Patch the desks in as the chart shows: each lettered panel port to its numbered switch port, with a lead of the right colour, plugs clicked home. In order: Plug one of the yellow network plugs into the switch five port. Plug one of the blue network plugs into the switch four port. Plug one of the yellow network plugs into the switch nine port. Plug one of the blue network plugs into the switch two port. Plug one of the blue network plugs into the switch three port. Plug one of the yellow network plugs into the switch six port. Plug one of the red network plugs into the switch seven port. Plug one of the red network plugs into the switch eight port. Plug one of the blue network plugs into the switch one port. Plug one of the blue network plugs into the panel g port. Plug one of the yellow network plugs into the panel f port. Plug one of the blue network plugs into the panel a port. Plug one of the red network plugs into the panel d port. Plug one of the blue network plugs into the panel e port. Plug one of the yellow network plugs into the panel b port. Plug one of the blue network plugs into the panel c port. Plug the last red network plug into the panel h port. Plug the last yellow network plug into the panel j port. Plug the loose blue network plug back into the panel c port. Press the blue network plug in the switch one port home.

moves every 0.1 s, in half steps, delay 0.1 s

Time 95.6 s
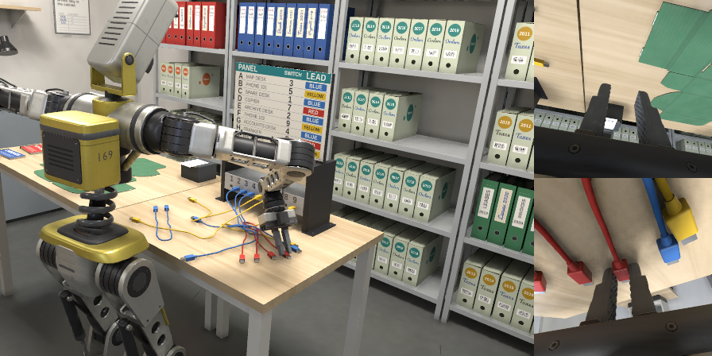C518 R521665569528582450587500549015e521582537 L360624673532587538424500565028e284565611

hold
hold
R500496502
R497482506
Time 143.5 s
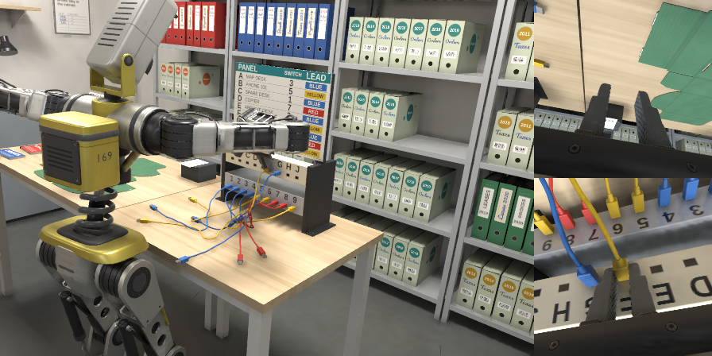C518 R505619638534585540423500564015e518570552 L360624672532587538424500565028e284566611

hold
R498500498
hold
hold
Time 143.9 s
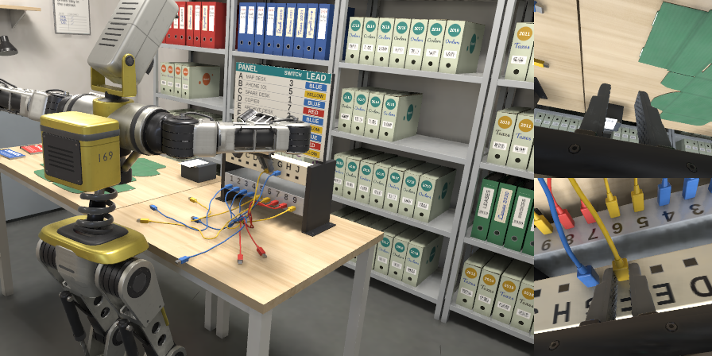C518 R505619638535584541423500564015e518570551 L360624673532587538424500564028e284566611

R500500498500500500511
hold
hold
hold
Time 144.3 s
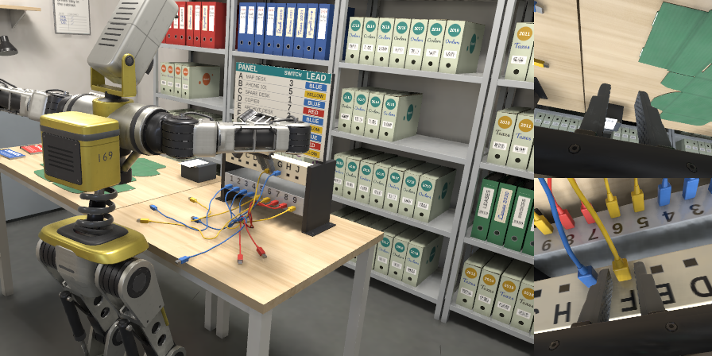C518 R505619638535584541423500564026e518570551 L360624673532587538424500564028e284566611

R498490496
R491474491
R481462480500494500503
R474458469500484500500
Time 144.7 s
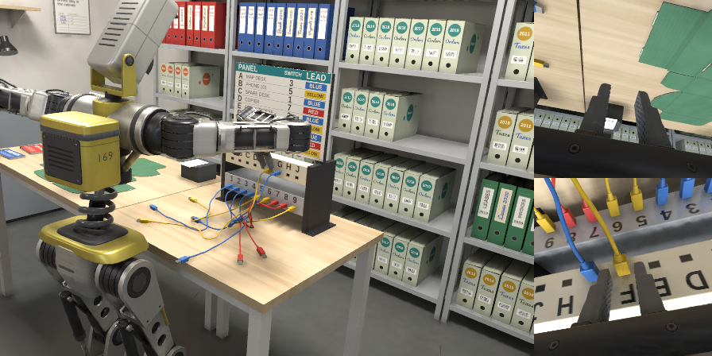C518 R504616637534584542423500564029e518569550 L360624673532587538424500565028e284566611

R464470458500464500500
R457492449500440500500
R450510442500422500500
R447518436500416500500e514508403
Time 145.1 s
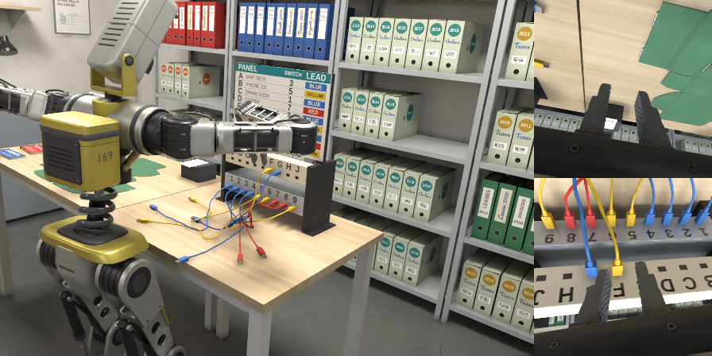C518 R495611627519584551407500536029e521568540 L360624673532587538424500565028e284566611

R445516434502414500500e506502408
R443518433502414500500
R443520431500414502500
R445520430500414502500
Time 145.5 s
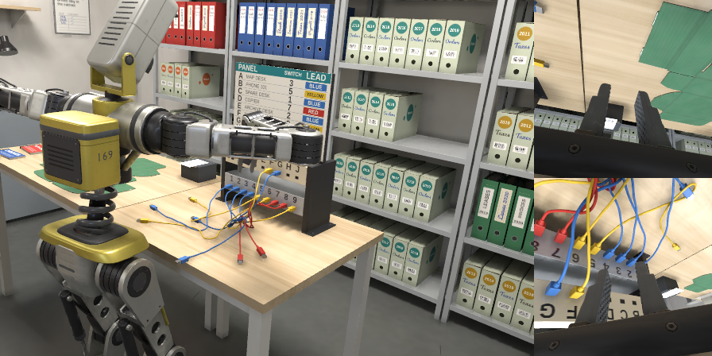C518 R484615613486584553404501474029e523569520 L360624673532587538424500565028e284565611

R446524428500414502500
R448528426500414500500
R450530426500412500500
R450534424500412502500
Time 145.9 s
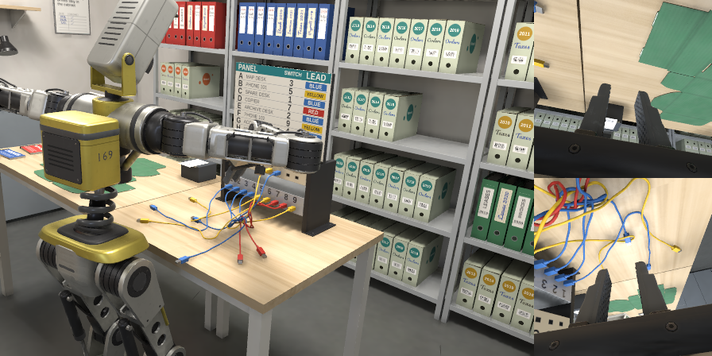C518 R472620597457583534438500422029e521571511 L360624673532587538424500565028e284565611

R452536422500414502500
R454540421500414502500e505506522
R456542421500412500500
R458542421500412500500
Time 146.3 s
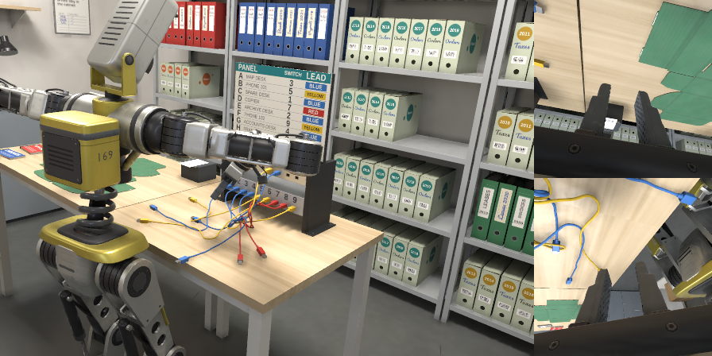C518 R462628581443582502496500400029e522573513 L360624673532587538424500565028e284565611

R460544420500414502500
R460546420500416502500
R465550428500424500500
R473554443500440500500
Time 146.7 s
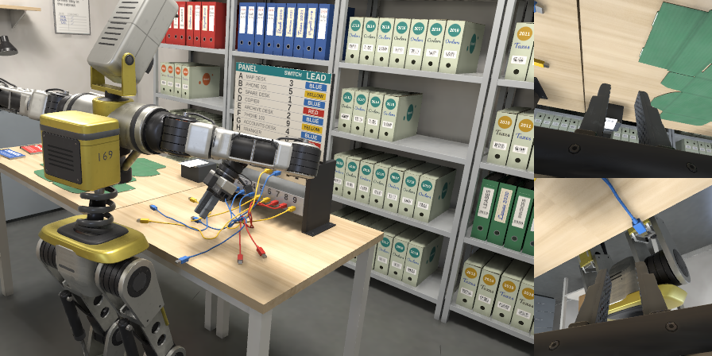C518 R454638564452582468556500417029e522578523 L360624673532587538424500564028e284565611

R479558458500460500500
R484560472500478500500e493524527
R488556481500488500500
R493548489
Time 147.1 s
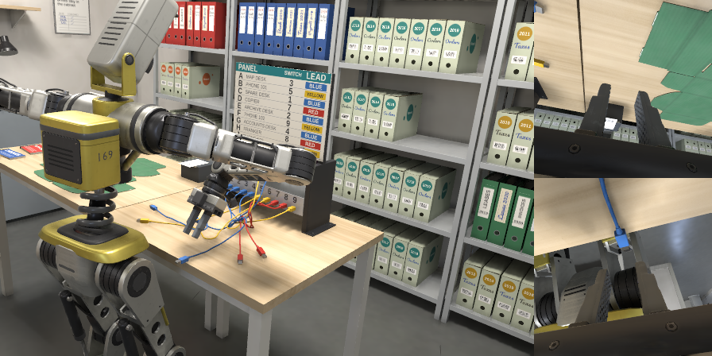C518 R449650556462582456576500435029e521585531 L360624673532587538424500565028e284565611

R495534493
hold
hold
hold
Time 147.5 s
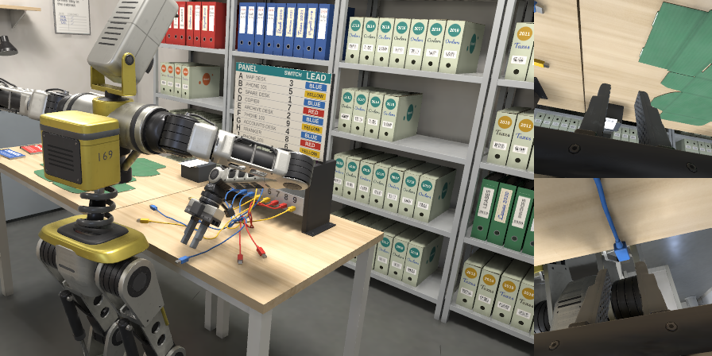C518 R448656554463582456577500436029e520588533 L360624673532587538424500565028e284565611

hold
R495512495
R488524487500498500500
R486532484
R488534483500498500500
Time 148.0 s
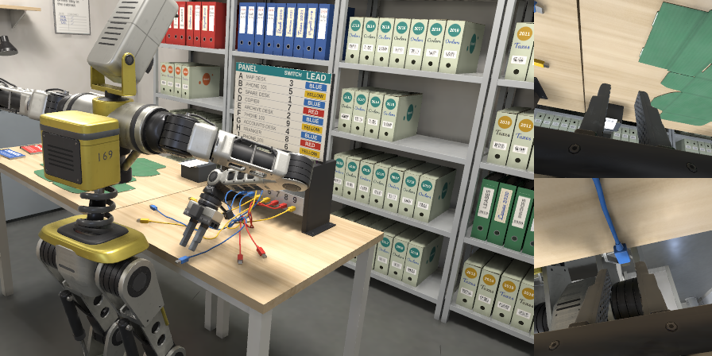C518 R447659553463582456577500436029e519590533 L360624673532587538424500565028e284565611

R493530489500498500500
R495522495
hold
R500502498500500500471
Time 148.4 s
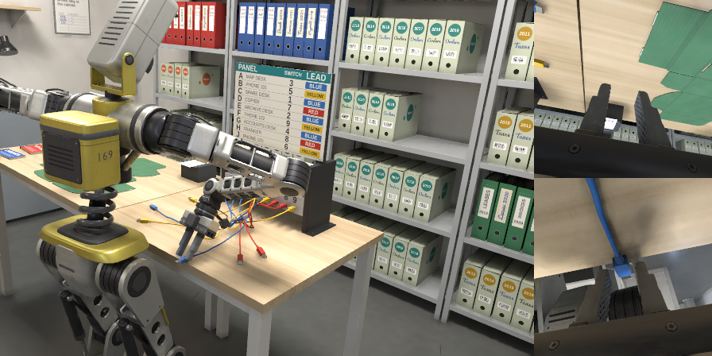C518 R446665551464582455578500437029e518593534 L360624673532587538424500565028e284565611

hold
R500500500
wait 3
R500498500
R505482505
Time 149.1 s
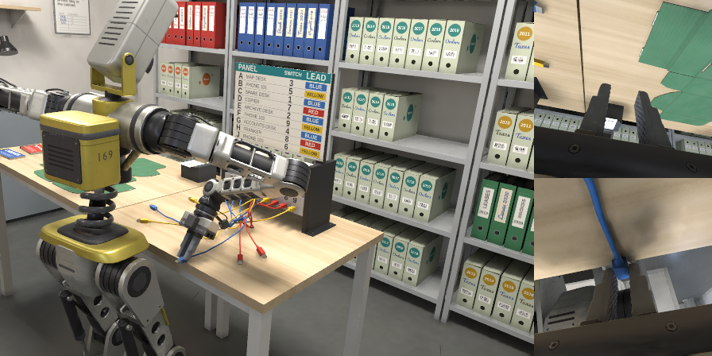C518 R445665551464582455578500437015e518594534 L360624673532587538424500565028e284565611

R510462513
R512438517
R514422518
R513414525500506500500
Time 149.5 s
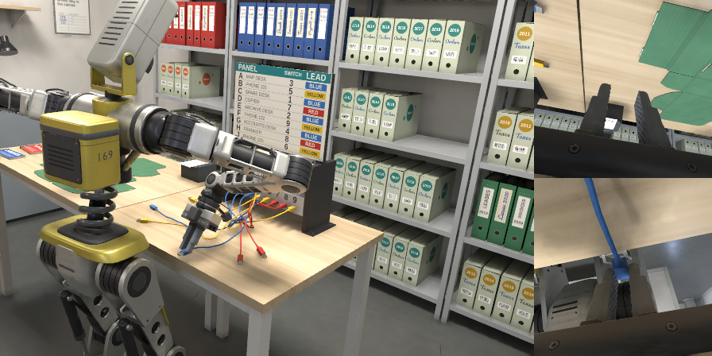C518 R447657553464582456578500437015e519590533 L360624673532587538424500565028e284565611

R511418539498516500500
R505434568498540500500e506464503
R500450597498564500500
R498462609500580500500
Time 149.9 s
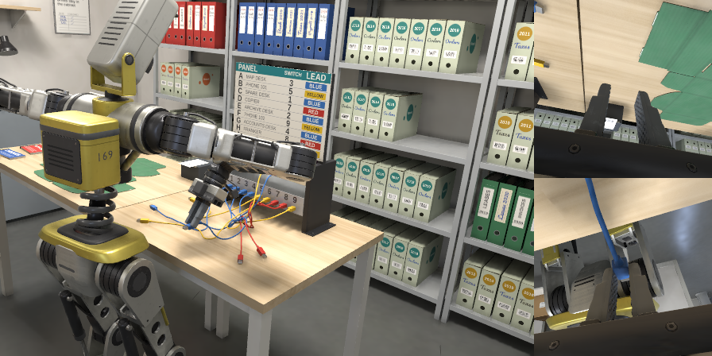C518 R449641561458582461568500427015e521582532 L360624673532587538424500564028e284565611

R497470605500586500500
R499472601500590500500
R501472599502590500500
R502472596502590500500e503484496
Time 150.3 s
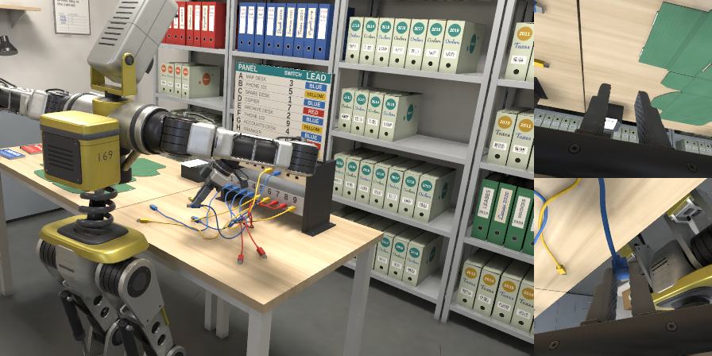C518 R449634584444582492513499401015e522579531 L360624673532587538424500565028e284565611

R506472594502590502500e501484506
R507472590500588502500e500486518
R507474586500586500500
R509474588500588500500e492510551
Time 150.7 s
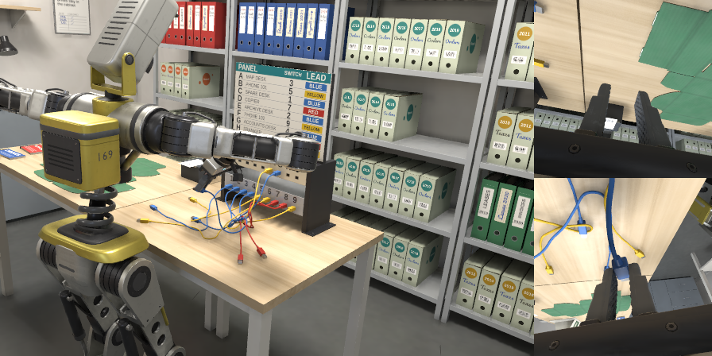C518 R450628604450582528450500413015e522576532 L360624673532587538424500564028e284565611

R511474589500590500500e485520570
R513474587500592500500e479512587
R515472585500592500500e467502603
R515474587500590500500e456498611
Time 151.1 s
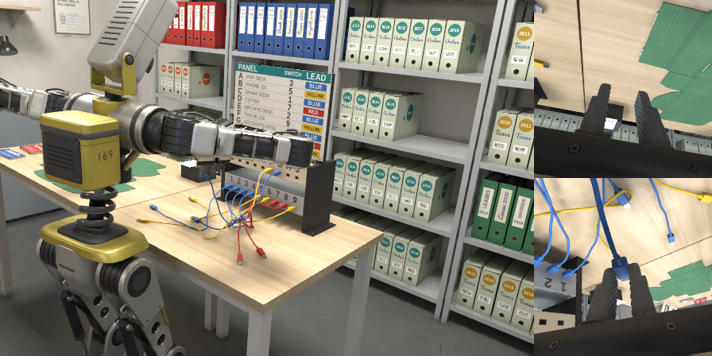C518 R452622622478582552408500461015e519578547 L360624673532587538424500564028e284565611

R515474587500590500500e442494614
R515480589500592500500e428492614
R516484591500590500500
R519496584500572500500
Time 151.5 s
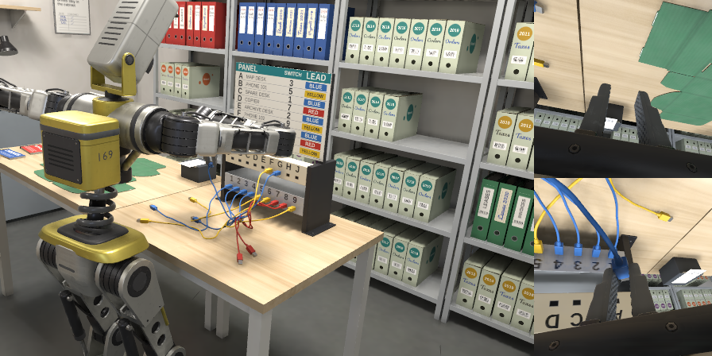C518 R455617641515582555404500526015e507577571 L360624673532587538424500564028e284565611

R522506576500550500500
R526512561500530500500
R526514549500516500500
R527514539
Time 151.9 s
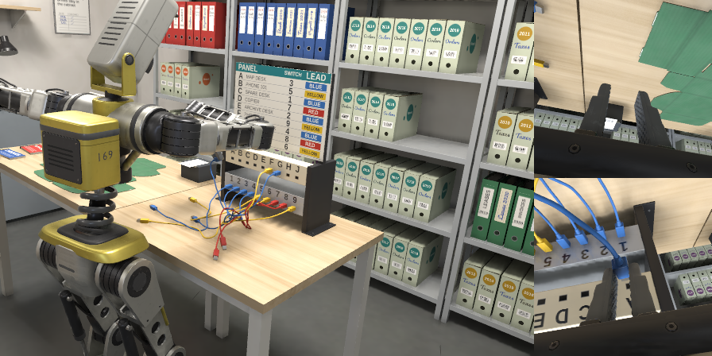C518 R460617657535582545422500562015e493577584 L360624673532587538424500564028e284565611

R526512531
R517508520500500500500
hold
hold
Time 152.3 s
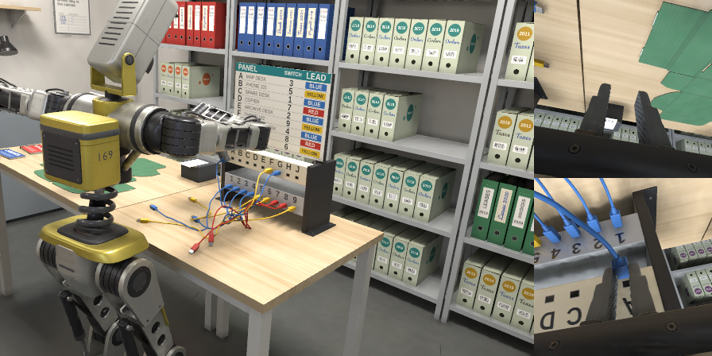C518 R464619664537582544423500564015e491578585 L360624673532587538424500565028e284565611

hold
R509498505
R514496512
R516496516e498492502
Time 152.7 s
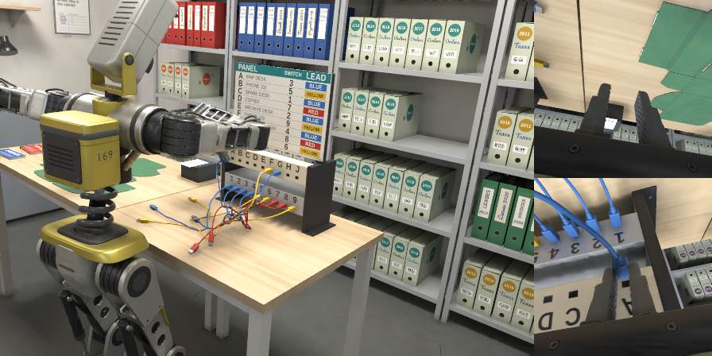C518 R465619665537582544423500564015e491578585 L360624673532587538424500565028e284565611

R512498515e498492502
R512500515e498494502
R512500517
R516500518502500498500
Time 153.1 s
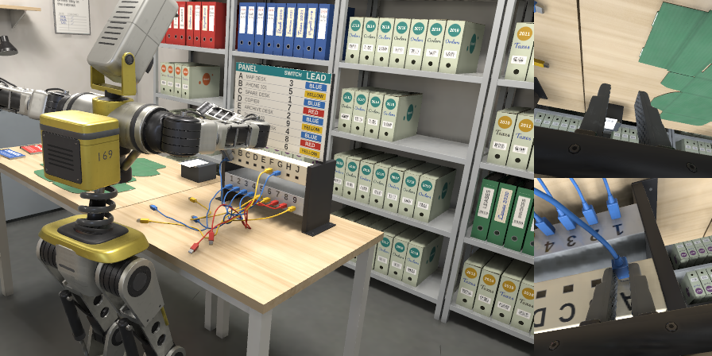C518 R468619667536582544423500564015e491577586 L360624673532587538424500564028e284565611

R517500520
R516500518
hold
R504500503
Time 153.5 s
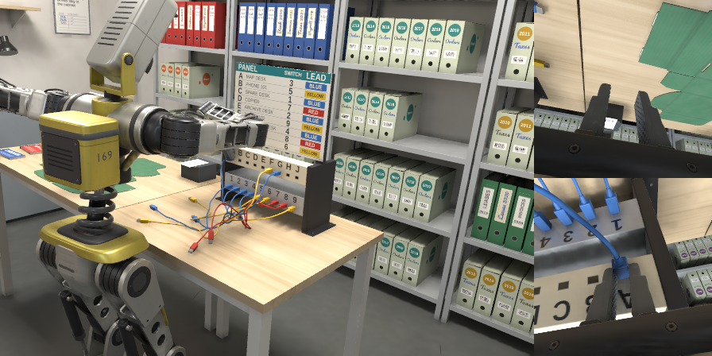C518 R469619669536583543423501564015e490577587 L360624672532587538424500565028e284565611

R500500498
R498500496
hold
hold
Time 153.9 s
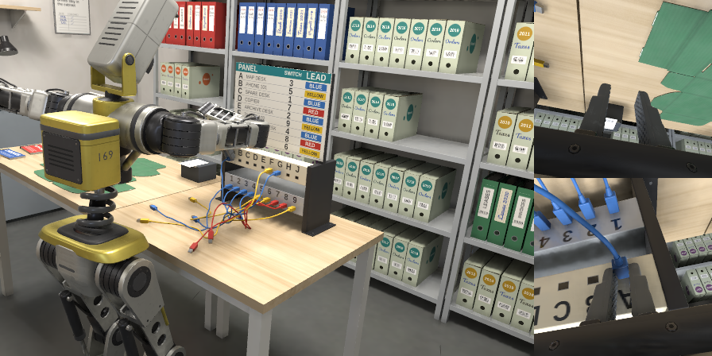C518 R469619669537582544423500564015e491577586 L360624673532587538424500565028e284565611

R498500498498500500511
hold
hold
hold
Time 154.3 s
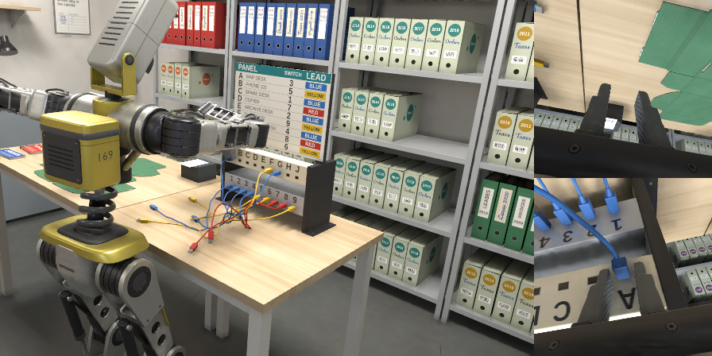C518 R469619669537582544423500564026e490577586 L360624673532587538424500564028e284565611

R500496498 L504500498500502500500
R495482491 L519502488500510500500
R490466481500500500503 L537502473500524500500
R496460466 L565502453500540500500
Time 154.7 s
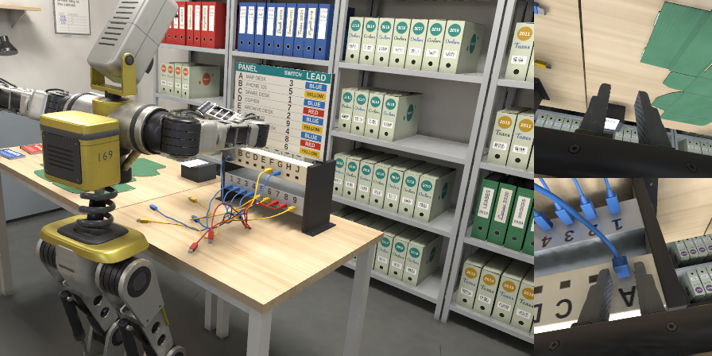C518 R468617668537582544423500564026e491576586 L362624672533587537426500567028e284566611

R510464448 L589502436498556502500
R539484426498502502500e562490448 L601504427498564502500
R565502411 L605504422498568502500
R578512401498500502500 L607504420500570502500
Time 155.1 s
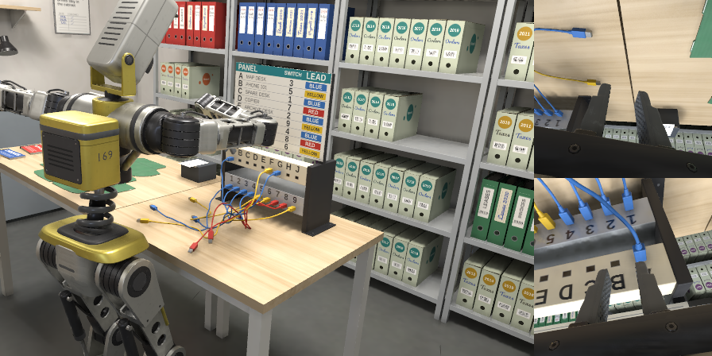C518 R471611658537582544423500564029e499573580 L379625659544587522455500589028e289569620

R578516397496500502500 L607504420500570502500
R578518397 L603504420500570502500
R578516399e557502382 L601502421498570500500e599526578
R580516399496500502500e547494375 L601502421500568500500
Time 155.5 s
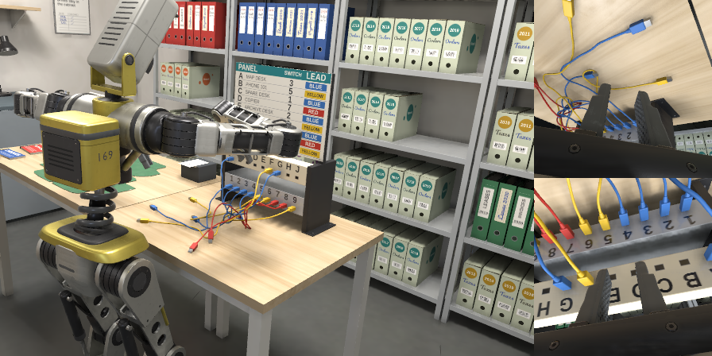C518 R487613636536583543423500564029e514576559 L401626642547588498505499600028e303576637

R580516397 L601502421500568502500
R578516397 L601504421500570502500
R578514399498500500500 L599504423502570502500
R578514399496500502500 L597504423502568502500
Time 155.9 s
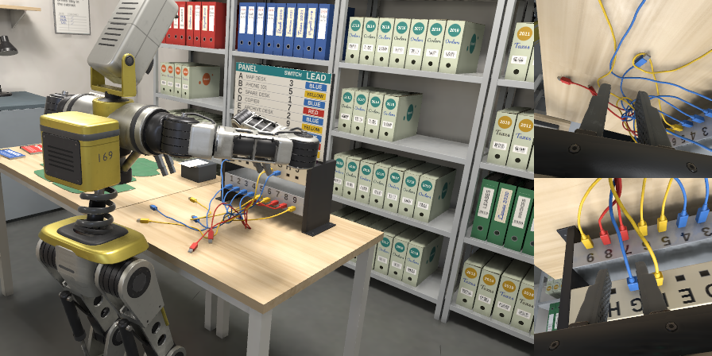C518 R504616615535584542423500564029e522575530 L423626626539589475554500584028e330582651

R578514397 L597502423502568500500
R578514397 L597504423502570500500e656500490
R576514400496500501500 L595506425502568500500
R578514399 L588514430502562500500
